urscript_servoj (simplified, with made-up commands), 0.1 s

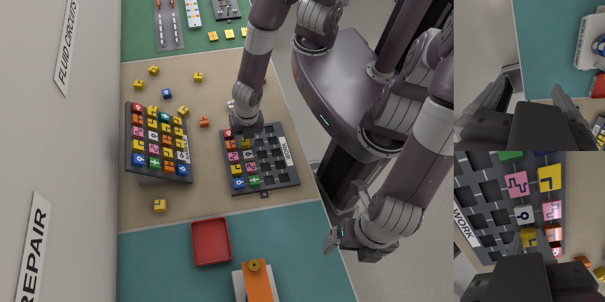R joints -30 23 39 102 0 16 -50, 341 -26 37, 0 0 -100, 98 -18 0, 29. L joints 46 11 15 124 0 31 19, 267 401 167, -1 -1 -100, 91 -42 0, 94. Torso joints 751. Base. Camera 572 498 868, -17 -52 -84, -94 34 -2
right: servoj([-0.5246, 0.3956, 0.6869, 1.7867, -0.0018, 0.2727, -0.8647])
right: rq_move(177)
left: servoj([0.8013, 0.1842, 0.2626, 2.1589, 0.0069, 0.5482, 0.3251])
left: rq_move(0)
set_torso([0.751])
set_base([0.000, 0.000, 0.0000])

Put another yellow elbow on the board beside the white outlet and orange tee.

right: servoj([-0.5244, 0.4127, 0.6955, 1.7780, -0.0024, 0.2544, -0.8641])
right: rq_move(255)
set_base([0.000, 0.000, -0.0001])
